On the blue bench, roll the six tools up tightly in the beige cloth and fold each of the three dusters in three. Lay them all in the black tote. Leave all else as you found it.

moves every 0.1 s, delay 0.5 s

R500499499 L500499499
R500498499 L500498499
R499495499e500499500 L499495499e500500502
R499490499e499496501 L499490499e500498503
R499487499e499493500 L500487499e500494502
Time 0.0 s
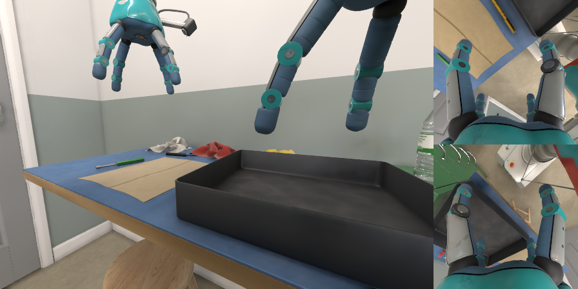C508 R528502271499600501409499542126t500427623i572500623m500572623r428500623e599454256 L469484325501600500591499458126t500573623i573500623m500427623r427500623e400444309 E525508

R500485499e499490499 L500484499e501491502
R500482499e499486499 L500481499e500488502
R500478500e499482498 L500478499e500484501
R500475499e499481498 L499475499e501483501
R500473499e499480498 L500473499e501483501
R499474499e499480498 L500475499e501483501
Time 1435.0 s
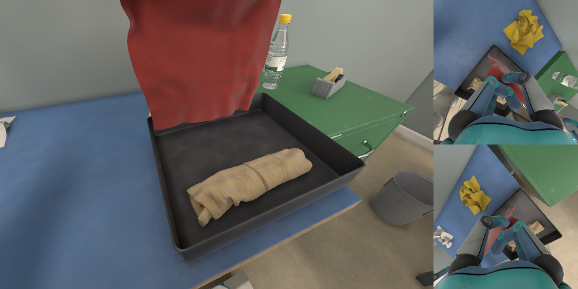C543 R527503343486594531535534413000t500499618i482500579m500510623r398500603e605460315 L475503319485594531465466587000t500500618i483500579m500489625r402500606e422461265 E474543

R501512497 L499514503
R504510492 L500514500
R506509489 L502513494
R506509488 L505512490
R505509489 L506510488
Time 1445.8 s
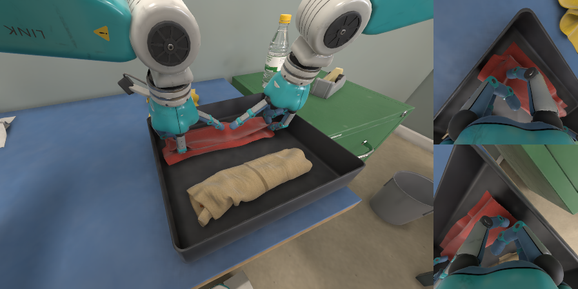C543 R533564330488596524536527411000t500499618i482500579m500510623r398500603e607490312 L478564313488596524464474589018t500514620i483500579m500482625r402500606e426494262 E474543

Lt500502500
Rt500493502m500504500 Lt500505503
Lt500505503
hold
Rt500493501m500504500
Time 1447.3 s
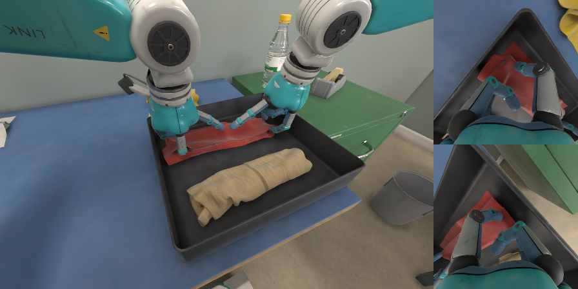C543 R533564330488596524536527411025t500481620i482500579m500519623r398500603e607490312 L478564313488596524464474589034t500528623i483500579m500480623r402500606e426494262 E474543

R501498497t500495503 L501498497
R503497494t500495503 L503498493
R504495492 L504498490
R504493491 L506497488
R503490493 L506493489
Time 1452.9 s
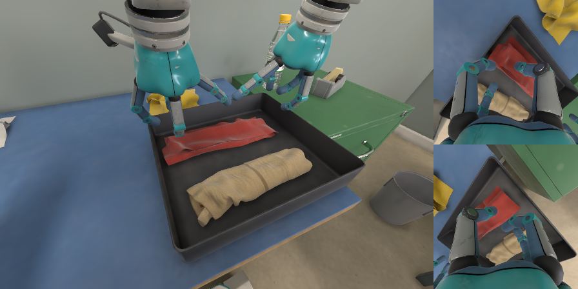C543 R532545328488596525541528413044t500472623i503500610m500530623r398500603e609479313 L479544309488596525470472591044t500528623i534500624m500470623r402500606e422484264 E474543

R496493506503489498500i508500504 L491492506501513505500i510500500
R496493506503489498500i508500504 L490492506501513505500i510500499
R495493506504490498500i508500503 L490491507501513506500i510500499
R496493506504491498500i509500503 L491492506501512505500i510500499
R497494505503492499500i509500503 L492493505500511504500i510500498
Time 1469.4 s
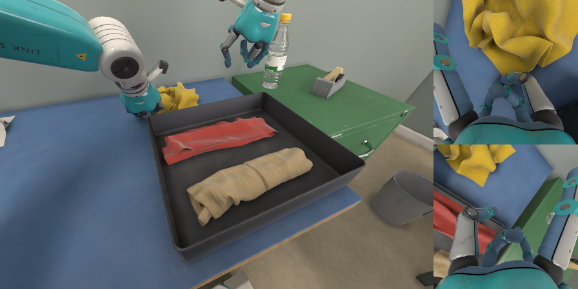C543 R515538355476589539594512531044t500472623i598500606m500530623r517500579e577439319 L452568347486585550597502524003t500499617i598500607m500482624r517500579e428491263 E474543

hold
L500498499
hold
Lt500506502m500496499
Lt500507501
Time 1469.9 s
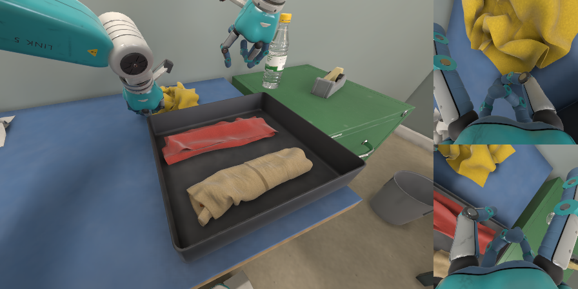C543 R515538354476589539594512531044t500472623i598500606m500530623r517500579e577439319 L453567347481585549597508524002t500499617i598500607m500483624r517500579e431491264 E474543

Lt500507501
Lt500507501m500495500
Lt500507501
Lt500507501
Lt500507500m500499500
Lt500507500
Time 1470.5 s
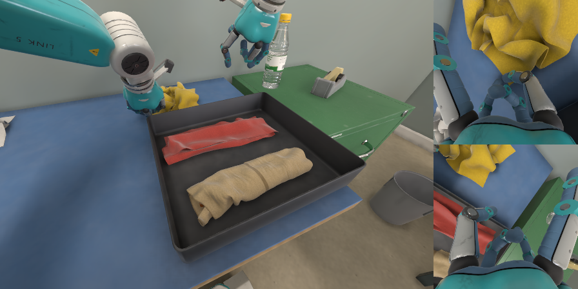C543 R515538354476589539594512531044t500472623i598500606m500530623r517500579e577439319 L453566347481585549597509524010t500504618i598500607m500481623r517500579e431491264 E474543

Lt500507500
Lt500507500
Lt500508501
hold
Lt500504501
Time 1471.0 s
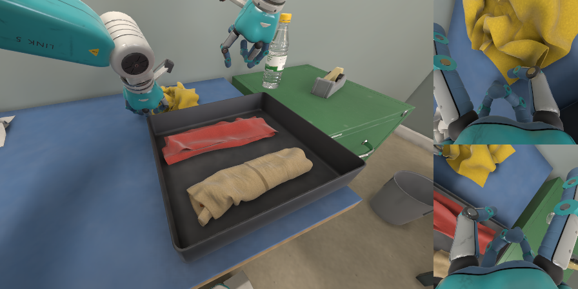C543 R515538354476589539594512531044t500472623i598500606m500530623r517500579e577439319 L452566347481585549597509524024t500515619i598500607m500477623r517500579e431491264 E474543

Lt500497501
Lt500497502
Lt500499503
hold
hold
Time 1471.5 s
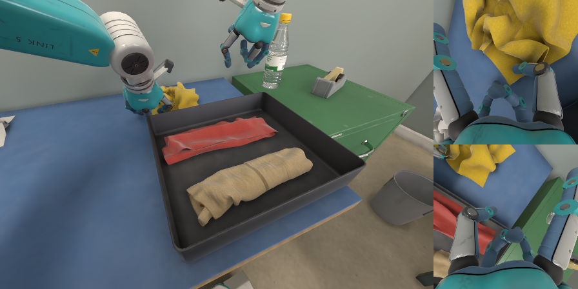C543 R515538354476589539594512531044t500472623i598500606m500530623r517500579e577439319 L452566347481585549597509524035t500525620i598500607m500477623r517500579e431491264 E474543

hold
Lt500501500
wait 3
L500500499
L499501499
L499502499
hold
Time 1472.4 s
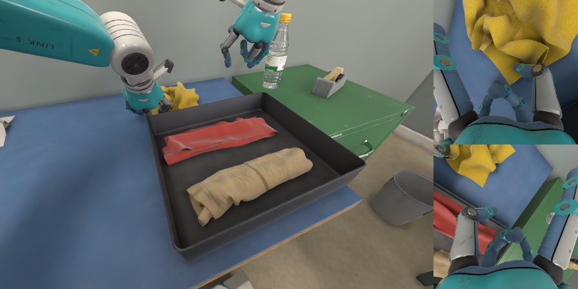C543 R515538354476589539594512531044t500472623i598500606m500530623r517500579e577439319 L452566347481585549597509524035t500525623i598500607m500477623r517500579e431491264 E474543

hold
hold
L500500500501500498500t500500501
L500500500501500496500
L500499499500500497500
Lt500501501
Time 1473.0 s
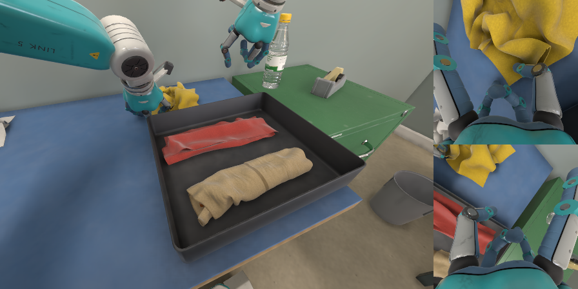C543 R515538354476589539594512531044t500472623i598500606m500530623r517500579e577439319 L452568347481585549597509524034t500525623i598500607m500477623r517500579e431491264 E474543

hold
hold
Lt500497500m500505500
Lt500494501
hold
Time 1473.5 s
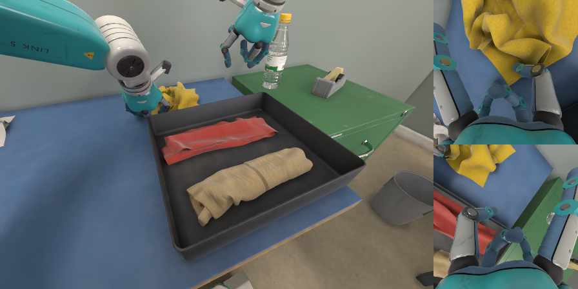C543 R515538355476589539594512531044t500472623i598500606m500530623r517500579e577439319 L452568348484585550597504524034t500524624i598500607m500477623r517500579e429491264 E474543

hold
hold
hold
hold
hold
hold
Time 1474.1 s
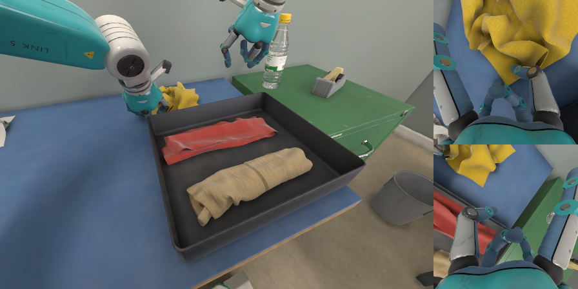C543 R515538354476589539594512531044t500472623i598500606m500530623r517500579e577439319 L452567348484585550597504524024t500519625i598500607m500482623r517500579e429491264 E474543

hold
L499500499501500498500
L499500499501500496500
L499500499501500497500
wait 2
Lt500494498m500504500
Lt500493499
Lt500494500m500504500
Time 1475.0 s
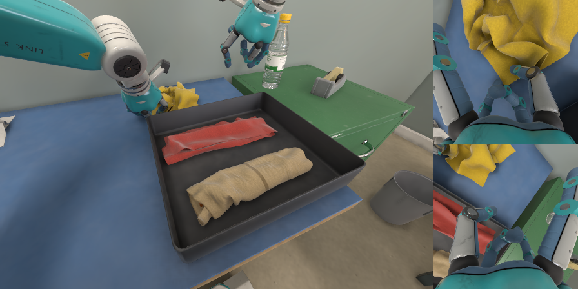C543 R515538354476589539594512531044t500472623i598500606m500530623r517500579e577439319 L452568348488585551597500523023t500519625i598500607m500482623r517500579e427491263 E474543

Lt500496500m500504500
Lt500496500m500504500
Lt500496499m500505499
Lt500496499m500506498
Lt500496499m500506498
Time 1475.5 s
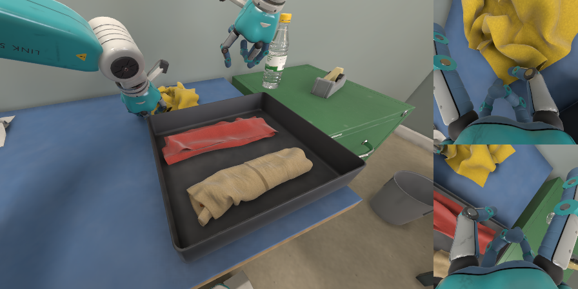C543 R515538354476589539594512531044t500472623i598500606m500530623r517500579e577439319 L452568347488585551597500523013t500512624i598500607m500485623r517500579e427492263 E474543

Lm500506498
Lm500506498
hold
hold
hold
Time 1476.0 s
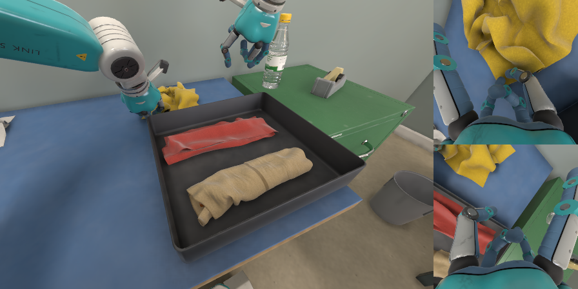C543 R515538354476589539594512531044t500472623i598500606m500530623r517500579e577439319 L452568347488585551597500523001t500507623i598500607m500492622r517500579e427492263 E474543

Lt500499500
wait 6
L500497500
L501495500
L501494500
L501495499
hold
hold
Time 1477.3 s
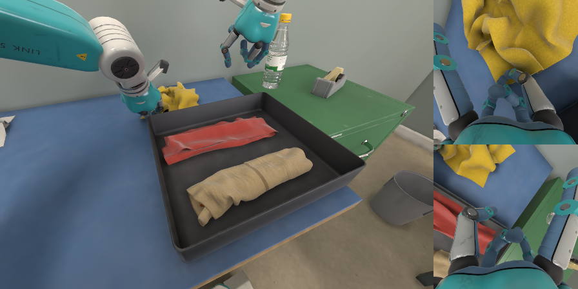C543 R515538354476589539594512531044t500472623i598500606m500530623r517500579e577439319 L452568348488585551597500523000t500506624i598500607m500495621r517500579e427491263 E474543

hold
Lt500507501m500496500
hold
Lt500507501m500496500
Lt500507501m500496500
Lt500507501m500496500
Lt500507501m500496500
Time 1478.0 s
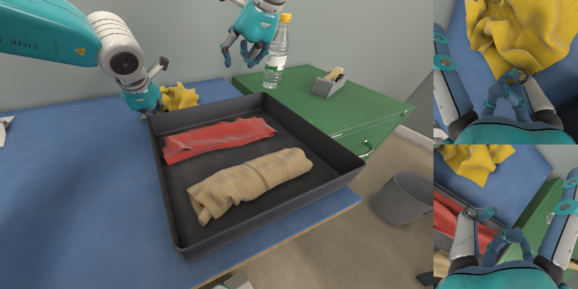C543 R515538354476589539594512531044t500472623i598500606m500530623r517500579e577439319 L453566348488585551597500523000t500506624i598500607m500495621r517500579e426491263 E474543

Lt500507500m500496500
Lt500507500m500495500
Lt500507500m500495500
Lt500507500m500494501
Lt500507499m500493501
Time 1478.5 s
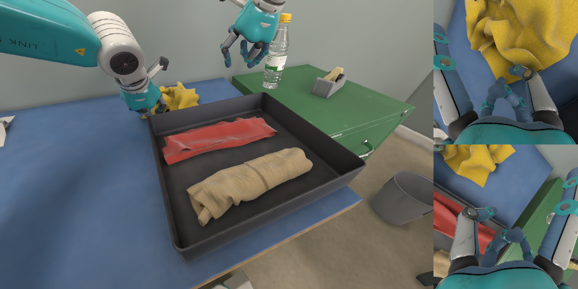C543 R515538354476589539594512531044t500472623i598500606m500530623r517500579e577439319 L452566348488585551597500523016t500519625i598500607m500489621r517500579e426491263 E474543

Lt500506499m500493501
Lt500502498m500493501
Lt500498498m500493501
Lm500494501
hold
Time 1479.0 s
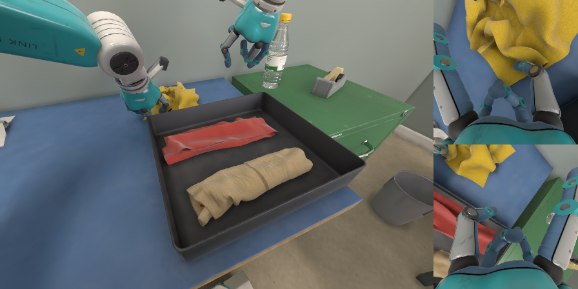C543 R515538354476589539594512531044t500472623i598500606m500530623r517500579e577439319 L452566348488585551597500523032t500528626i598500607m500483621r517500579e426491263 E474543

Lt500492500m500504500
Lt500492500m500504500
Lm500505500
hold
hold
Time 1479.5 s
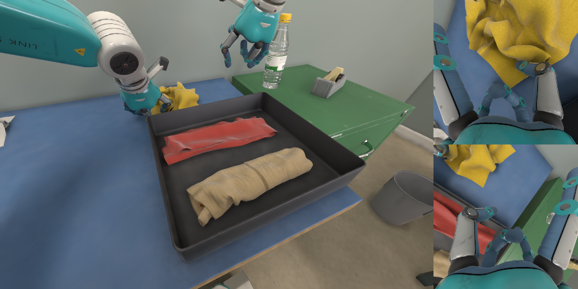C543 R515538354476589539594512531044t500472623i598500606m500530623r517500579e577439319 L452566348488585551597500523043t500530623i598500607m500473623r517500579e426491263 E474543

hold
hold
hold
hold
hold
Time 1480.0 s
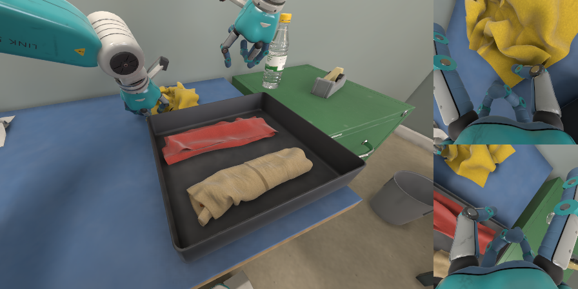C543 R515538354476589539594512531044t500472623i598500606m500530623r517500579e577439319 L452566348488585551597500523030t500522623i598500607m500478623r517500579e426491263 E474543

L502498500
L504498500
L506498499
L507499499
L506501499
L504503499
L501503499
L500502499
hold
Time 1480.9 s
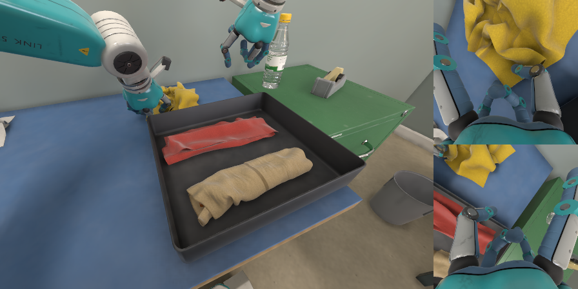C543 R515538354476589539594512531044t500472623i598500606m500530623r517500579e577439319 L455566348488585551597500523030t500522623i598500607m500478623r517500579e428491264 E474543

L501500499
hold
Lt500500501
Lt500502501m500504501
Lt500495500
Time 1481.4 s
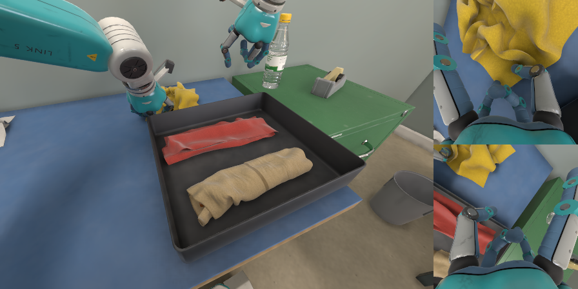C543 R515538354476589539594512531044t500472623i598500606m500530623r517500579e577439319 L455568348488585551597500523030t500521623i598500607m500478623r517500579e429492263 E474543

Lt500493500
Lm500504500
L501500500m500504500
Lm500504500
L501500499500500499500m500504500
Lm500504500
L501500499m500504500
Lm500504500
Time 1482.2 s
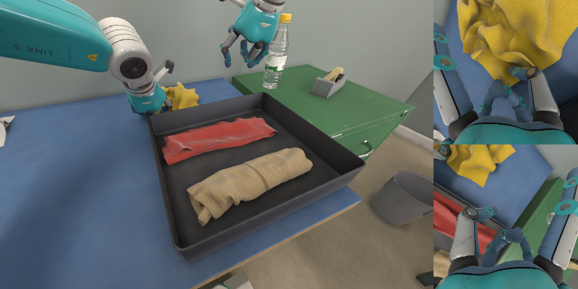C543 R515538354476589539594512531044t500472623i598500606m500530623r517500579e577439319 L455568348487585551597500523019t500515623i598500607m500482624r517500579e430492264 E474543

Lm500504500
Lm500504499
Lm500505499
hold
Lt500499500
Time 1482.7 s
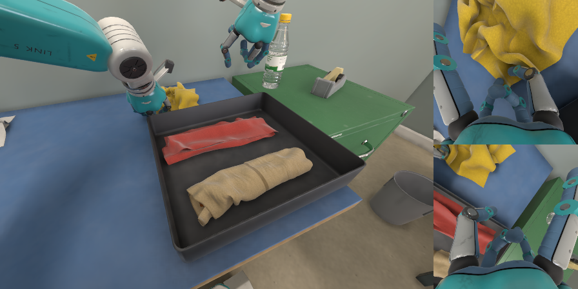C543 R515538354476589539594512531044t500472623i598500606m500530623r517500579e577439319 L455568348488585551597500524014t500514623i598500607m500486624r517500579e429492264 E474543

Lt500498500
Lm500501500
Lm500501500
hold
hold
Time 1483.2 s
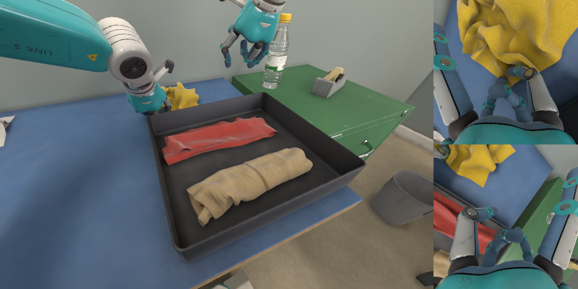C543 R515538354476589539594512531044t500472623i598500606m500530623r517500579e577439319 L455568348488585551597500524008t500514623i598500607m500492623r517500579e429492263 E474543

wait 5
Lt500488494m500508495
Lt500486493m500507496
hold
Lm500506496
hold
Lt500492495
hold
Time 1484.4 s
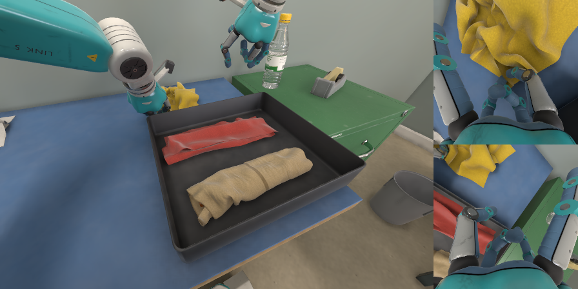C543 R515538354476589539594512531044t500472623i598500606m500530623r517500579e577439319 L456568348488585551597499523000t500508621i598500607m500495622r517500579e429492263 E474543

hold
hold
L500498499
L500497499
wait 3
R496501500501498499500 L499496499500498499500
R491503501502497499500 L497493497500496498500
R486505502504496498500 L495490496500494497500
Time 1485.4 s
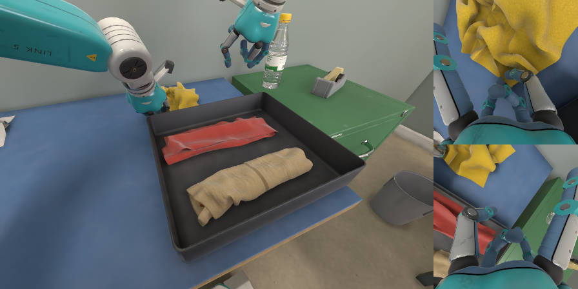C543 R515538354476589539594512531044t500472623i598500606m500530623r517500579e577439319 L455568348488585551597500523000t500506621i598500607m500493622r517500579e429492263 E474543

R483507502505495498500 L493488495501493497500
R482508502505494498500 L493488495501493497500
R482508502505495498500 L492488495500493497500
R482508502505495498500 L492490495500492497500
R482509502504495498500 L493492495501491496500
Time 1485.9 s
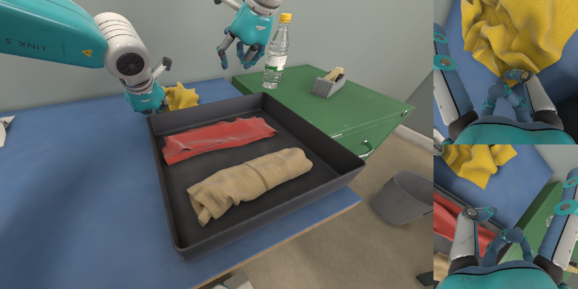C543 R511540355476588541593509535044t500472623i598500606m500530623r517500579e573441320 L454566347488586550596497529000t500506621i598500607m500493622r517500579e427490264 E474543

R483510501502497498500 L492494494501491496500
R483510501 L492494494501491495500
R483510500 L491494494501490495500
R483511499499500500500 L491494494500490496500
R483511500 L490494493500490496500
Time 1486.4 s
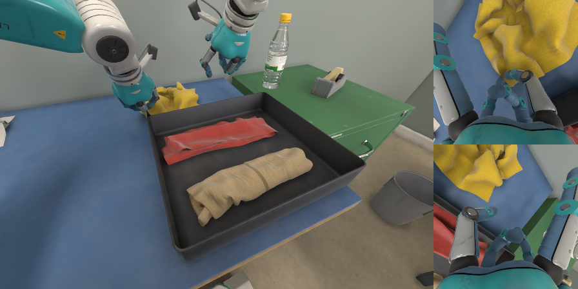C543 R501545357476586546589501545044t500472623i598500606m500530623r517500579e562446323 L450561344486586549590490543000t500506621i598500607m500493622r517500579e420487263 E474543

R484511500 L490494493501490495500
R485510499499500500500 L490494494501491496500
R487509499 L492494495501492496500
R490507499 L494495496501494497500
R493504499 L496496496500496498500
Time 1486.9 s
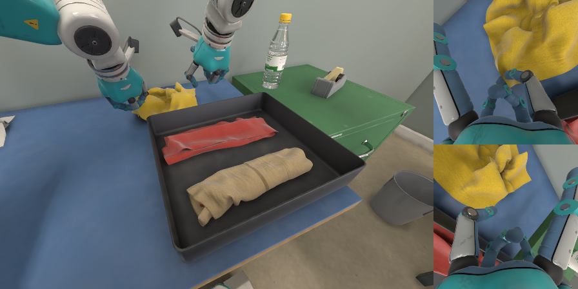C543 R492552358477586545589500546044t500472623i598500606m500530623r517500579e552452323 L445558341484587548579482558000t500506621i598500607m500493622r517500579e414485261 E474543

R497501499500500500500
hold
hold
hold
R504492498500502501500 L500493498501497499500
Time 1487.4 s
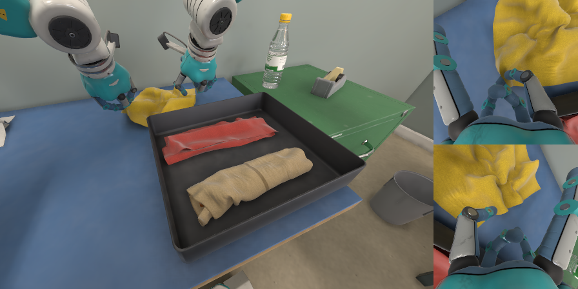C543 R485557358477587544589501546044t500472623i598500606m500530623r517500579e545458323 L440556339484587547569476568000t500506621i598500607m500493622r517500579e409484260 E474543

R509485496500503503500 L500486497502494498500
R514477493501505506500 L499479496503492498500
R517472491501507507500 L498474495504490497500
R518471489500507508500 L498471495505489496500
R517473487500507508500 L498471495505489496500
R512479488497508509500 L499472494504489497500
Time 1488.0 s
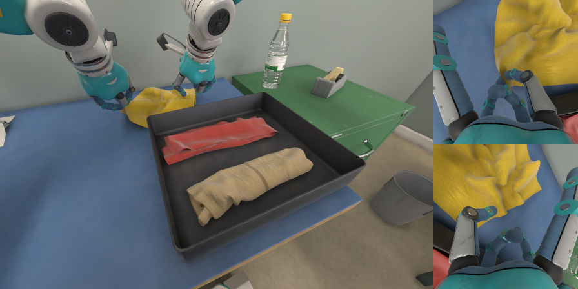C543 R486555358476586544590502544044t500472623i598500606m500530623r517500579e548455323 L440554339483587547567475570000t500506621i598500607m500493622r517500579e408483259 E474543

R508485490494509510500 L499472494503490497500
R505489491492509511500 L499473493503491497500
R505490491491509512500 L498473491503491496500
R505490490492509512500 L499473490503491494500
R505490489492508511500 L499475489503492492500
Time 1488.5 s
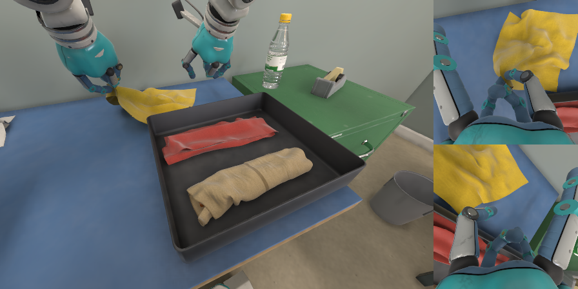C543 R495542352470583548593515532044t500472623i598500606m500530623r517500579e564448323 L439540336479584550550465579000t500506621i598500607m500493622r517500579e403476258 E474543

R504490489492508511500 L498475488503493492500
R504490489492509512500 L498475487502493492500e487487491
R505490488492509512500 L499475487502494492500
R505490487491509512500 L499474487502494493500
R503490487491509512500 L498474486502493493500
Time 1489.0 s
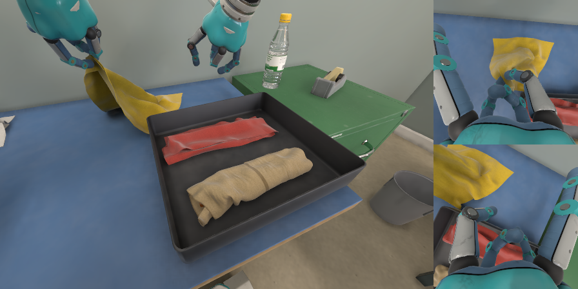C543 R497536347460582542591539512044t500472623i598500606m500530623r517500579e576448322 L438526332478583551532457584000t500506621i598500607m500493622r517500579e398469255 E474543

R502491487492508511500 L498474487502493493500
R501492487492508511500 L499475487502494493500
R500493487490507511500 L499475487502494492500
R499495487488505510500 L498474487502493492500
R498496487487503509500 L498474486502493492500
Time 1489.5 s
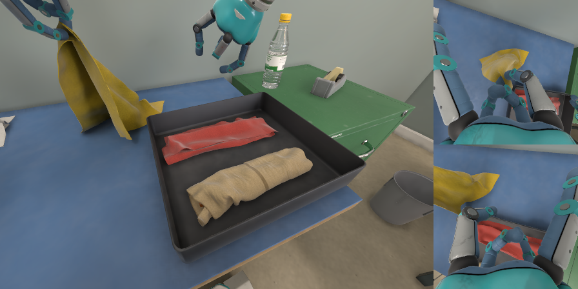C543 R499531340448578536580559489044t500472623i598500606m500530623r517500579e588452321 L437513325484584552514449585000t500506621i598500607m500493622r517500579e391463250 E474543

R497497487486503509500 L499475486502493491500
R496498486486502509500 L500476486502494490500
R495499486486502509500 L500476485501496489500
R495499486486502508500 L501477483500498488500
R495499485486502508500 L502478483499499487500
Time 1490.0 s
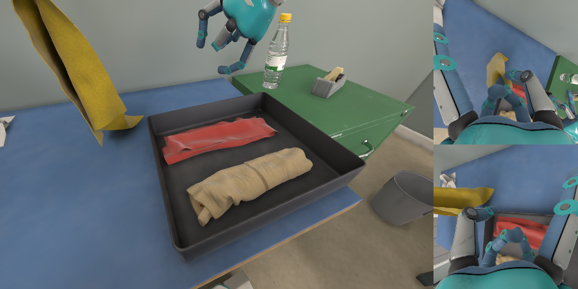C543 R498528333438573529565569467044t500472623i598500606m500530623r517500579e595456319 L436499318489583554496445584000t500506621i598500607m500493622r517500579e385458244 E474543

R494499485486503509500 L502479484499499487500
R494499485486503509500 L502481485499499487500
R495499485486502509500 L502481485499498487500e489499484
R494499485486502509500 L502481484500498487500e490499484
R495499485486502509500 L502481484500499487500e490499483
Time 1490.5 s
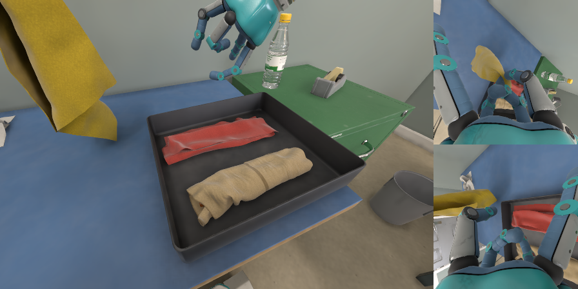C543 R495528325426566512550566444044t500472623i598500606m500530623r517500579e598459318 L437485309504583555476447581000t500506621i598500607m500493622r517500579e379456236 E474543

R495499486487502508500 L502483486499499487500
R495499488489502507500 L502485488499499489500
R496500491491502506500 L501488490500499492500
R498499493494501504500 L501491492500500494500
R500499496497500502500 L501495496
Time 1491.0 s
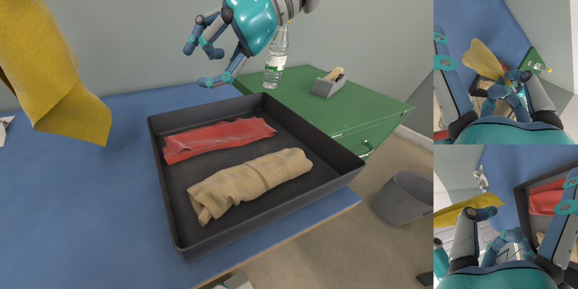C543 R492528317417555500537557427044t500472623i598500606m500530623r517500579e601468318 L438476302521581555463455581000t500506621i598500607m500493622r517500579e374455227 E474543

hold
L501499499500500500500
hold
L500498499
hold
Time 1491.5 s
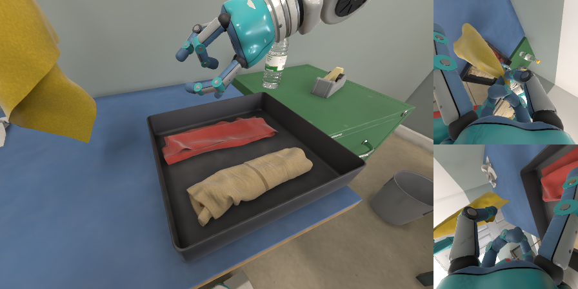C543 R489528312411546494530547417044t500472623i598500606m500530623r517500579e603475317 L439470296534577554455462581000t500506621i598500607m500493622r517500579e371456223 E474543

hold
hold
E501499
E516484
E544456
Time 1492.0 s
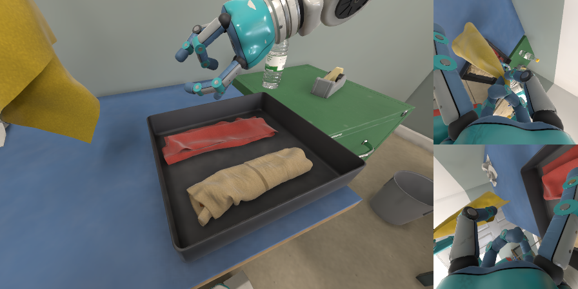C543 R489528312411545494530547417044t500472623i598500606m500530623r517500579e603475317 L439470296534577554455463581000t500506621i598500607m500493622r517500579e371456223 E474543

E576424
E597403
L500499499 E599401
E580420
E549452
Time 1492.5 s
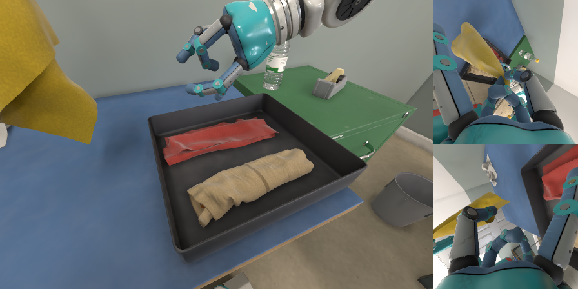C543 R490528312411545494529547417044t500472623i598500606m500530623r517500579e603475316 L439470297534577554455463581000t500506621i598500607m500493622r517500579e371456223 E476541

hold
hold
hold
hold
hold
